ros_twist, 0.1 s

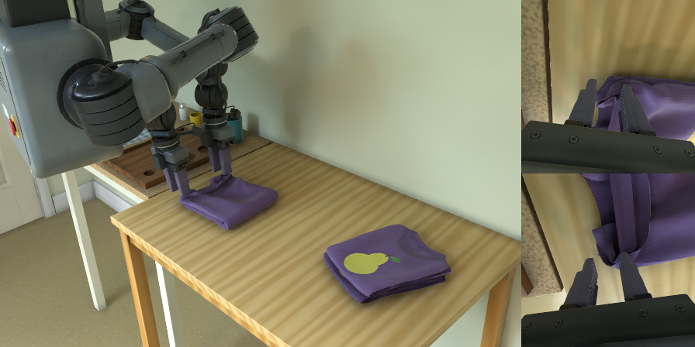R 272 87 41, 10 -7 -99, 21 -97 9, 32. L 413 115 43, -2 -14 -99, 21 -97 13, 32. Base. Camera -208 -1153 777, 45 76 -47, 85 -53 -5

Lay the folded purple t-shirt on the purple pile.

right_twist: {linear: {x: -0.015, y: 0.063, z: -0.006}, angular: {x: 0.18, y: -0.01, z: 0.00}}
right_gripper: {position: 0.032}
left_twist: {linear: {x: -0.009, y: 0.063, z: 0.009}, angular: {x: 0.25, y: 0.09, z: -0.02}}
left_gripper: {position: 0.032}
cmd_vel: {linear: {x: 0.000, y: 0.000}, angular: {z: 0.00}}
